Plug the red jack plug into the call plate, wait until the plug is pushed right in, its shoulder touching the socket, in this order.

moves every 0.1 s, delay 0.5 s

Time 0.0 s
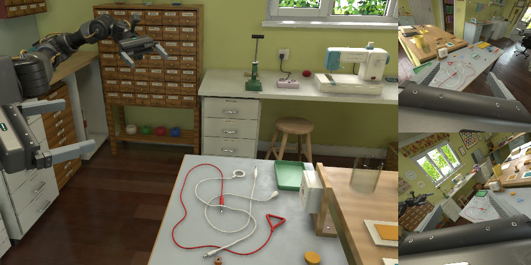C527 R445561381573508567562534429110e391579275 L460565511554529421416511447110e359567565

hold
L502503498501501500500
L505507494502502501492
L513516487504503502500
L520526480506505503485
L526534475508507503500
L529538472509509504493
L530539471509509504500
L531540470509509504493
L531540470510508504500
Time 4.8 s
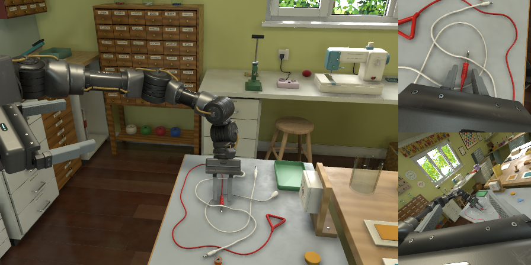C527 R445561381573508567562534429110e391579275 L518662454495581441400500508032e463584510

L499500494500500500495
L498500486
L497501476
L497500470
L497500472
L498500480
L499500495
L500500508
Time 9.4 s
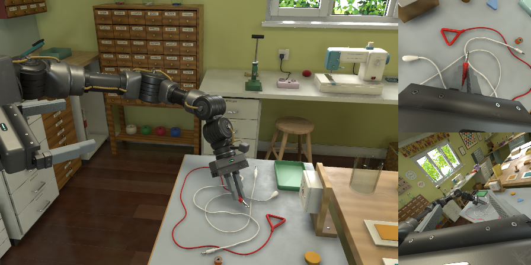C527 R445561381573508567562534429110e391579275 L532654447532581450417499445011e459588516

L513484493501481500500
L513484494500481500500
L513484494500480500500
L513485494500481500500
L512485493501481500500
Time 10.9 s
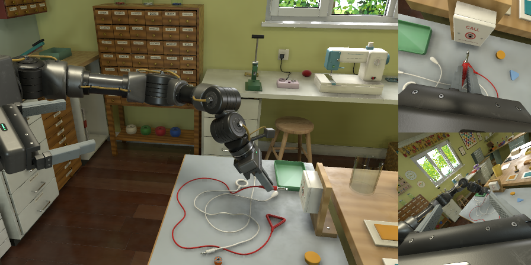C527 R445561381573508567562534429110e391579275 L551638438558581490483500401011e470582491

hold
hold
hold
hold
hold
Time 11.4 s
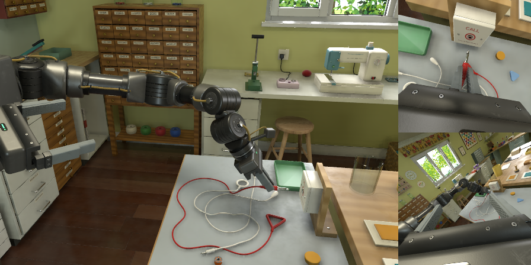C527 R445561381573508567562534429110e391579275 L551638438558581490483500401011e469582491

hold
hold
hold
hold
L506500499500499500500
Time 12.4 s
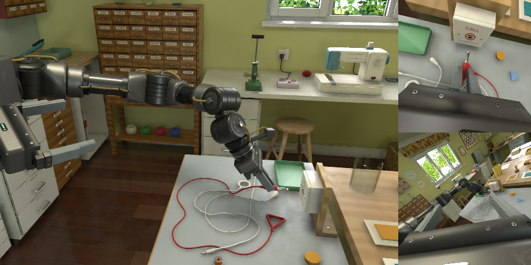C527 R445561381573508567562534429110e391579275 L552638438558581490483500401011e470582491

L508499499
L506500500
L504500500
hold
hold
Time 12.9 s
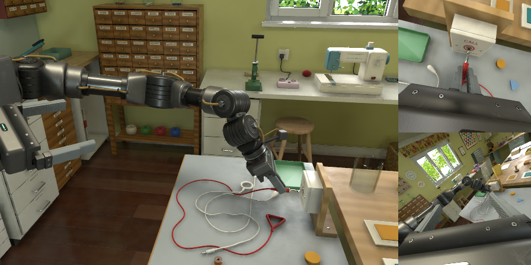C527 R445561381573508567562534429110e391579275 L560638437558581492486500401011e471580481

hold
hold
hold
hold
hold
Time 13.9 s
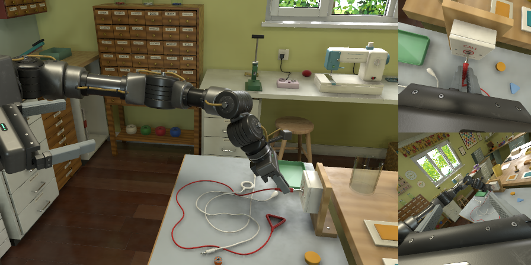C527 R445561381573508567562534429110e391579275 L562638437559581492486500401011e472580479

L514500498500500500500
L515500498
L514501498
L514501498
L512501499
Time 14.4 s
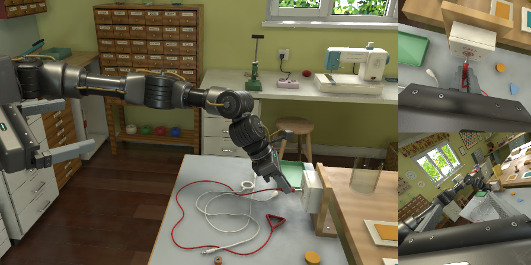C527 R445561381573508567562534429110e391579275 L564638436558581492486500401011e472579475

L510501499
hold
hold
hold
hold
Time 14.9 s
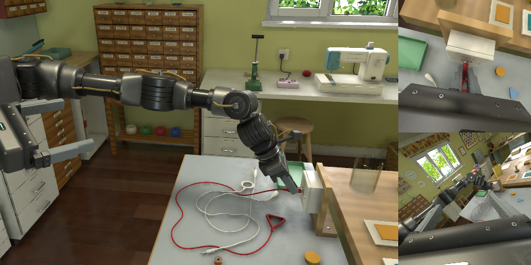C527 R444561381573508567562533429110e391579275 L568638436557582492486500401011e472576465

hold
hold
hold
L506501500
L503501500
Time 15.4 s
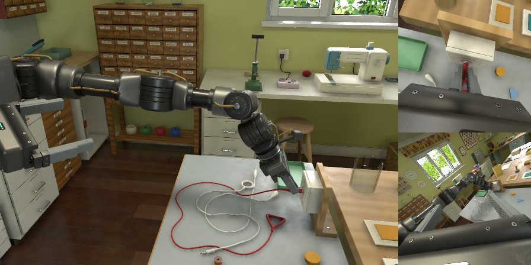C527 R444561381573508568562533429110e391579275 L568638436556582492486500401011e472576463

L500501500
L498501500
L498501500
hold
hold
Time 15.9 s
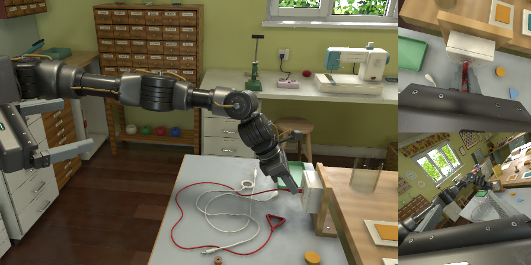C527 R445561381573508567562534429110e391579275 L568638436557582493486501401011e472576466

hold
hold
L499501500
L500501500500500500532
hold
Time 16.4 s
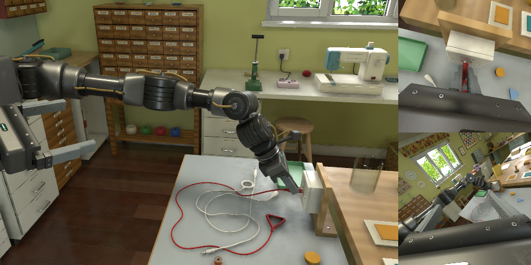C527 R445561381573508567562534429110e391579275 L568638436558581492486500401012e472577470

hold
hold
hold
L500499500
L499498500
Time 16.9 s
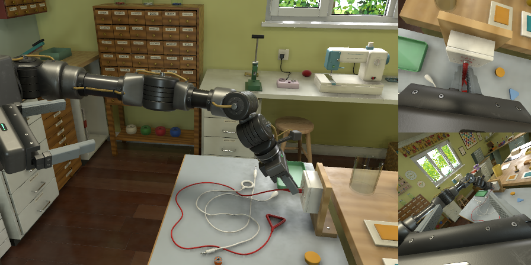C527 R445561381573508567562534429110e391579275 L568638436558581492486500401014e472577469

L496494500
L492489503500500500503
L485483511
L479480522500500500510
L478488535
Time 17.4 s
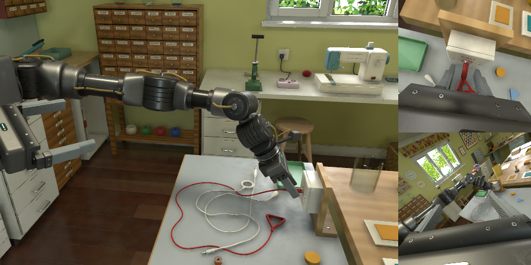C527 R445561381573508567562534429110e391579275 L567638436558581492486500401044e472577470

L479498546500500500505
L480508551
L480512550
L479518546
L479521541
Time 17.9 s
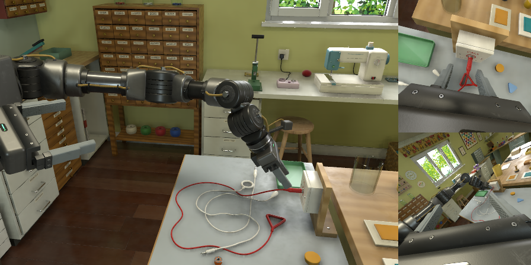C527 R445561381573508568562534429110e391579275 L559631446559581492487500401059e471576487

L480524537
L482523532
L486519525
L491512515
L495508507
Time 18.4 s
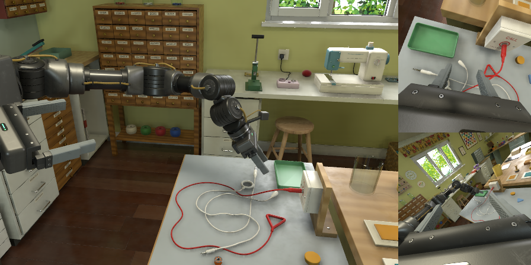C527 R445561381573508568562534429110e391579275 L549638467559581492487500401059e462582513

L498505502
hold
hold
hold
L500506500
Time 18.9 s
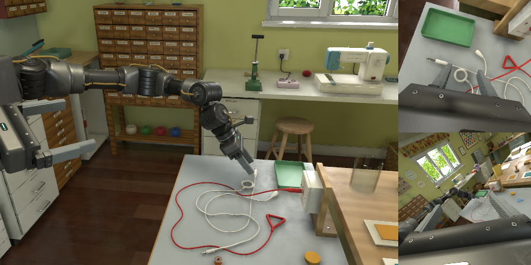C527 R445561381573508567562534429110e391579275 L543646478559581492486500401059e455585523

L500514500
L499526500
L499533501
L499531501
L500521500
L500510499
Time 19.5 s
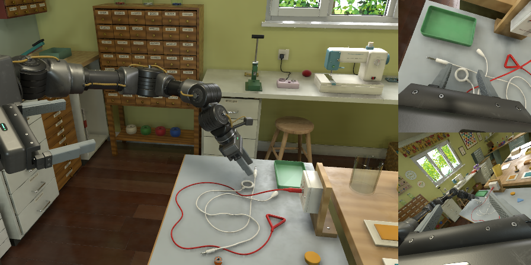C527 R445561381573508567562534429110e391579275 L543648478558581492486500401059e455587523

L499505500
hold
hold
L500500500500500500480
L500500500
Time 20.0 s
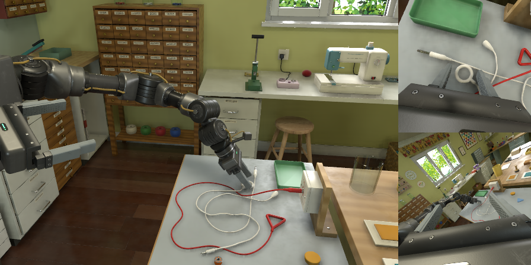C527 R445561381573508567562534429110e391579275 L543662478558581492486500401059e454592522

hold
hold
hold
hold
L499496505
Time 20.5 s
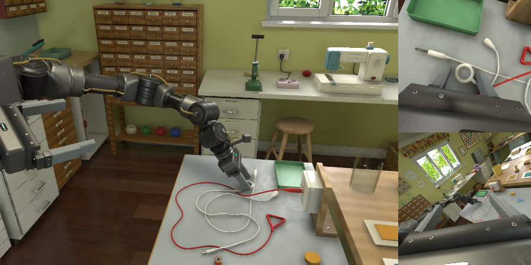C527 R445561381573508567562534429110e391579275 L543662478558581492486500401049e454593522

L497494512
L493494523
L490497530
L490500532
L492504526
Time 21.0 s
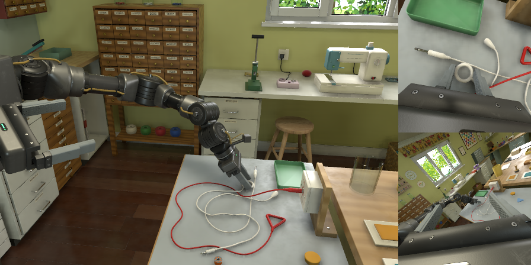C527 R445561381573508567562534429110e391579275 L543662478558581492486500401043e454592522

L495505516
L498504507500500500515
L499503502
hold
hold
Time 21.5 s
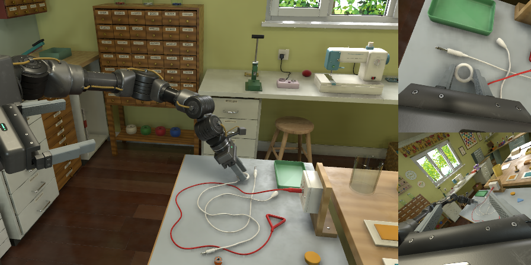C527 R445561381573508568562534429110e391579275 L539661492558581492486500401043e448590532

L500499500
L500494500
L500487499500500500508
L498475498
L495464496500500500530
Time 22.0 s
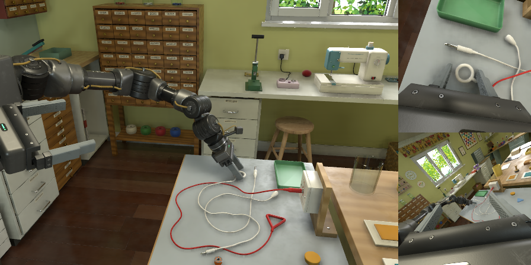C527 R445561381573508567562534429110e391579275 L538662494558581492486500401058e447590533

L491455494
L488451491500500500526
L487454490
L489458491500500500508
L491470493
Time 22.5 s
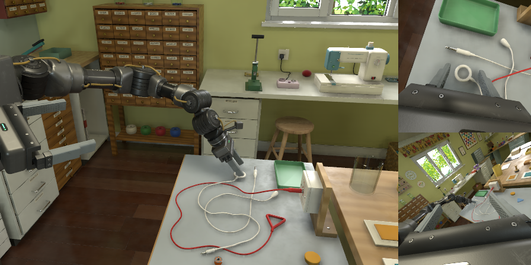C527 R445561381573508567562534429110e391579275 L537653493559581492486500401079e447586534

L494481496
L497492498
hold
hold
hold
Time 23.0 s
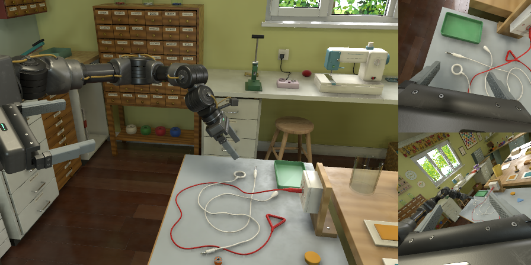C527 R445561381573508568562534429110e391579275 L532632489559580492486500401110e446578537

hold
hold
hold
hold
hold
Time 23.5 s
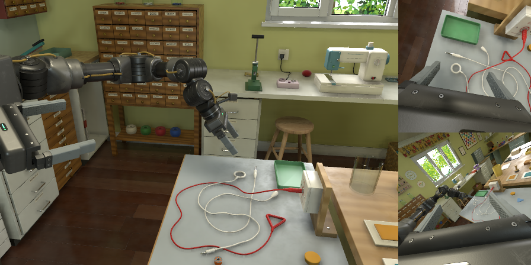C527 R445561381573508567562534429110e391579275 L531630489559581492486500401110e447577537

hold
hold
hold
hold
hold
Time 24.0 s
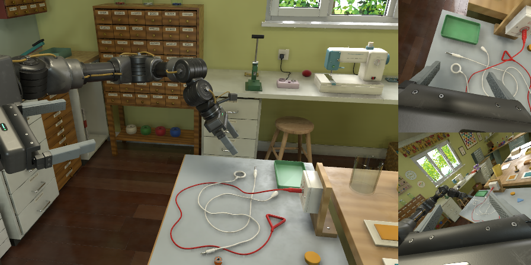C527 R445561381573508567562534429110e391579275 L531630489559581492486500401110e447577537

hold
hold
hold
hold
hold
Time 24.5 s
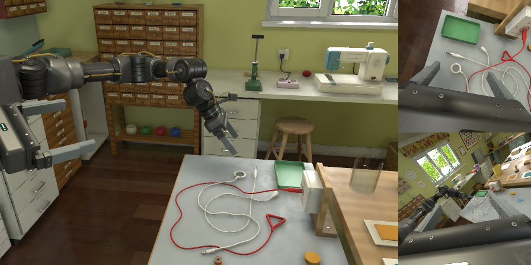C527 R445561381573508567562534429110e391579275 L531630489559581492486500401110e447577537

hold
hold
hold
hold
hold
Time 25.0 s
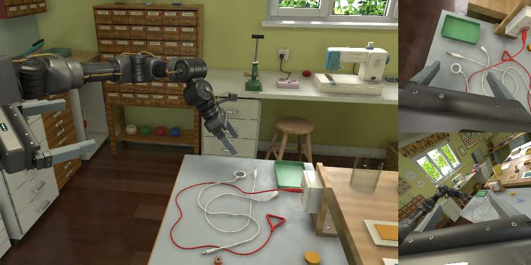C527 R445561381573508567562534429110e391579275 L531630489559581492486500401110e447577537

done
